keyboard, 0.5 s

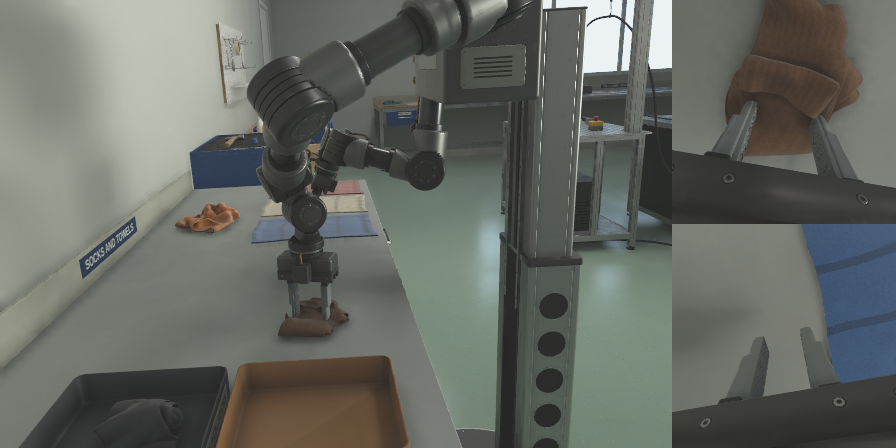R -99 396 1560, -42 91 -1, -4 -1 100, 32. L -75 467 1024, 0 100 0, 96 0 -28, 52. Base. Camera 1321, -1 27 96, 100 5 0

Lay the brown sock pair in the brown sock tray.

L> f7
